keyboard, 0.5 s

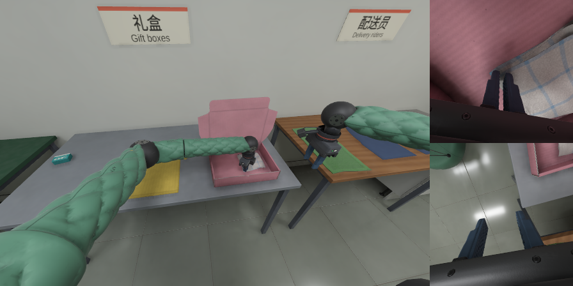R 394 428 414, 0 100 -1, -8 1 100, 45. L 189 681 595, 5 100 6, 60 -8 80, 8. Base. Camera 699, 0 62 78, 100 0 0

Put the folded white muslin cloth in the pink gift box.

L> d2 r1 w3 i1 l1 x3
